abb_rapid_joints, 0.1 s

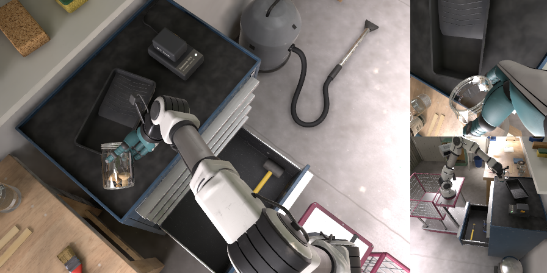R joints -37 29 -50 103 67 61 56, 883 36 803, 29 91 -31, 13 -36 -92, 79, tips 14 0 125, 20 97 127, 4 92 125, -12 94 121. Camera 543 66 1673, 21 -24 -95, -78 -63 -1
MoveAbsJ [-37.1,28.5,-50.4,103.1,66.8,61.5,55.5], vmax, fine, tool0;
g_MoveTo 79.5;
Set_thumb [14.0,0.0,124.6];
Set_index [20.2,97.0,126.8];
Set_middle [3.8,91.9,125.3];
Set_ring [-12.3,93.5,121.4];

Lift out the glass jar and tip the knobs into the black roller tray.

MoveAbsJ [-30.8,35.8,-47.3,93.4,71.2,72.0,61.1], vmax, fine, tool0;
g_MoveTo 64.9;
Set_thumb [17.1,36.0,122.5];
Set_index [19.6,82.8,128.8];
Set_middle [4.4,80.7,124.3];
Set_ring [-12.3,93.7,121.4];
